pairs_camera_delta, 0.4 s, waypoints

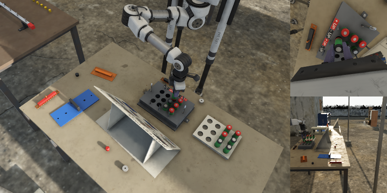R 158 -21 1172, -3 58 81, 9 81 -58, 25. Base. Camera 1839, 3 -58 -81

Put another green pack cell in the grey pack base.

position x=+0 y=+6 z=+8 grip=-25 | base forward=+0 left=+0 turn_left=+0.0
